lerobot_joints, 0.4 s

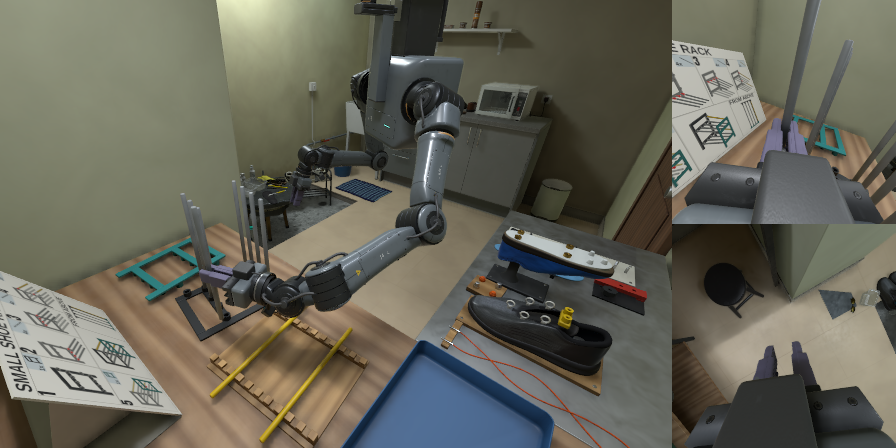R joints -22 8 -9 128 -3 -88 3, 352 -207 45, 29 0 -96, 21 -98 6, 24. L joints 24 38 -3 58 -48 29 22, 671 396 195, 80 -61 -1, -61 -80 2, 10. Torso joints 482. Base. Camera 585 985 644, -29 -81 -51, -95 32 3
{"right_j1.pos": -21.9, "right_j2.pos": 7.7, "right_j3.pos": -9.3, "right_j4.pos": 128.0, "right_j5.pos": -3.3, "right_j6.pos": -88.3, "right_j7.pos": 2.6, "right_grip.pos": 26, "left_j1.pos": 24.3, "left_j2.pos": 38.1, "left_j3.pos": -3.0, "left_j4.pos": 58.5, "left_j5.pos": -47.7, "left_j6.pos": 29.0, "left_j7.pos": 21.8, "left_grip.pos": 11, "t1.pos": 482.4, "forward.pos": 0.0, "left.pos": 0.0, "turn_left.pos": 0.0}

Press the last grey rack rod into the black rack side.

{"right_j1.pos": -21.8, "right_j2.pos": 7.7, "right_j3.pos": -9.4, "right_j4.pos": 127.9, "right_j5.pos": -3.3, "right_j6.pos": -88.3, "right_j7.pos": 2.7, "right_grip.pos": 26, "left_j1.pos": 31.2, "left_j2.pos": 38.8, "left_j3.pos": -14.5, "left_j4.pos": 50.0, "left_j5.pos": -53.2, "left_j6.pos": 39.1, "left_j7.pos": 15.9, "left_grip.pos": 0, "t1.pos": 482.4, "forward.pos": -0.1, "left.pos": 0.3, "turn_left.pos": 0.0}
